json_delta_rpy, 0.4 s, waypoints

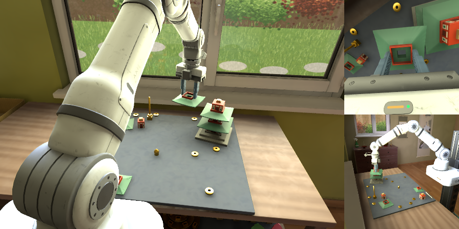R 693 -161 194, 0 0 -100, -42 -91 -1, 44. Base. Camera -159 -167 600, 86 7 -51, 10 -99 2

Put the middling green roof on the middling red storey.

{"arm": {"position": {"x": -13.1, "y": -82.9, "z": 44.9}, "rotation": {"roll": -0.2, "pitch": 0.2, "yaw": 6.0}, "grip": 0.34}, "base": {"forward": -0.5, "left": 0.0, "turn_left": 0.0}}
